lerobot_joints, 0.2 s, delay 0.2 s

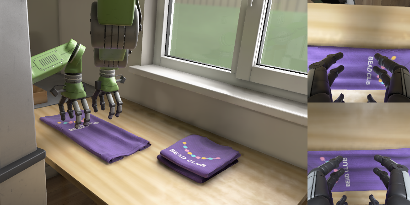R joints -36 24 27 37 146 106 -71, 507 108 74, 0 0 -100, -30 -95 0, 75, tips 18 -46 147, 18 45 147, -18 46 147, -18 -46 146. L joints -8 -24 29 98 133 130 34, 368 158 72, 0 0 -100, 30 95 0, 75, tips 18 45 147, 18 -46 146, -18 -46 147, -18 46 147. Torso joints 801. Base. Camera -444 -533 513, 86 39 -32, 43 -90 7
{"right_j1.pos": -35.6, "right_j2.pos": 23.6, "right_j3.pos": 26.9, "right_j4.pos": 37.2, "right_j5.pos": 146.3, "right_j6.pos": 106.4, "right_j7.pos": -70.7, "right_grip.pos": 60, "right_thumb_x.pos": 18.3, "right_thumb_y.pos": -45.8, "right_thumb_z.pos": 146.7, "right_index_x.pos": 18.4, "right_index_y.pos": 45.5, "right_index_z.pos": 146.7, "right_middle_x.pos": -18.4, "right_middle_y.pos": 45.8, "right_middle_z.pos": 146.6, "right_ring_x.pos": -18.4, "right_ring_y.pos": -45.5, "right_ring_z.pos": 146.4, "left_j1.pos": -7.9, "left_j2.pos": -23.7, "left_j3.pos": 29.1, "left_j4.pos": 97.8, "left_j5.pos": 133.2, "left_j6.pos": 129.7, "left_j7.pos": 33.8, "left_grip.pos": 59, "left_thumb_x.pos": 18.2, "left_thumb_y.pos": 45.5, "left_thumb_z.pos": 146.7, "left_index_x.pos": 18.4, "left_index_y.pos": -45.5, "left_index_z.pos": 146.3, "left_middle_x.pos": -18.4, "left_middle_y.pos": -45.8, "left_middle_z.pos": 146.6, "left_ring_x.pos": -18.4, "left_ring_y.pos": 45.7, "left_ring_z.pos": 146.6, "t1.pos": 801.3, "forward.pos": 0.0, "left.pos": 0.0, "turn_left.pos": 0.0}

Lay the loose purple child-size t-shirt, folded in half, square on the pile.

{"right_j1.pos": -36.1, "right_j2.pos": 27.6, "right_j3.pos": 20.5, "right_j4.pos": 34.4, "right_j5.pos": 149.8, "right_j6.pos": 99.0, "right_j7.pos": -66.8, "right_grip.pos": 60, "right_thumb_x.pos": 18.3, "right_thumb_y.pos": -45.8, "right_thumb_z.pos": 146.7, "right_index_x.pos": 18.4, "right_index_y.pos": 45.8, "right_index_z.pos": 146.7, "right_middle_x.pos": -18.4, "right_middle_y.pos": 46.2, "right_middle_z.pos": 146.6, "right_ring_x.pos": -18.4, "right_ring_y.pos": -46.0, "right_ring_z.pos": 146.3, "left_j1.pos": -8.3, "left_j2.pos": -21.7, "left_j3.pos": 24.7, "left_j4.pos": 95.9, "left_j5.pos": 137.8, "left_j6.pos": 122.3, "left_j7.pos": 38.8, "left_grip.pos": 60, "left_thumb_x.pos": 18.2, "left_thumb_y.pos": 45.7, "left_thumb_z.pos": 146.7, "left_index_x.pos": 18.4, "left_index_y.pos": -46.0, "left_index_z.pos": 146.2, "left_middle_x.pos": -18.4, "left_middle_y.pos": -46.1, "left_middle_z.pos": 146.6, "left_ring_x.pos": -18.4, "left_ring_y.pos": 46.1, "left_ring_z.pos": 146.6, "t1.pos": 801.3, "forward.pos": 0.0, "left.pos": -0.1, "turn_left.pos": 0.0}
